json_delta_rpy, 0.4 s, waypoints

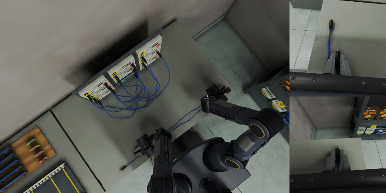R 347 -388 16, 3 -70 -71, -100 -5 0, 11. L 352 197 16, 1 70 -71, 100 -2 0, 11. Base. Camera 436 59 1260, 11 -6 -99, -60 -80 -2

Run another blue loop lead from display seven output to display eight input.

{"right": {"position": {"x": 0.5, "y": 0.5, "z": 11.6}, "rotation": {"roll": -0.3, "pitch": -0.3, "yaw": 1.2}, "grip": 0.00}, "left": {"position": {"x": 0.6, "y": -2.0, "z": 11.5}, "rotation": {"roll": -0.1, "pitch": -0.1, "yaw": -1.8}, "grip": 0.00}}
